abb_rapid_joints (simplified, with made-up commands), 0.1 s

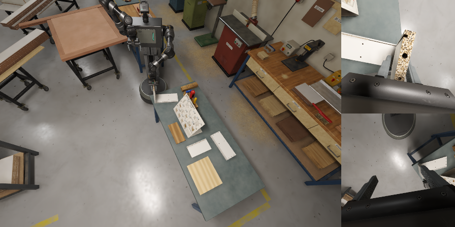R joints 158 11 -128 123 -35 46 -157, 374 -102 540, 0 0 -100, 0 100 0, 110. L joints 93 5 -119 72 -59 -7 -16, 657 94 211, 33 3 -94, 9 -100 0, 35. Torso joints 865. Base. Camera 1715 241 1575, -48 3 -88, 0 100 4
T_ROB_R: MoveAbsJ [158.3,10.7,-127.7,122.9,-34.9,45.9,-157.5], v10, fine, tool0;
T_ROB_R: g_MoveTo 110.0;
T_ROB_L: MoveAbsJ [93.3,4.8,-118.5,72.1,-58.8,-7.1,-15.7], v10, fine, tool0;
T_ROB_L: g_MoveTo 34.8;
Set_torso [864.9];
Set_base [0.0,0.0,0.0];

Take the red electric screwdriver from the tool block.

T_ROB_L: MoveAbsJ [96.6,5.5,-116.8,74.4,-61.7,-5.7,-14.6], v150, fine, tool0;
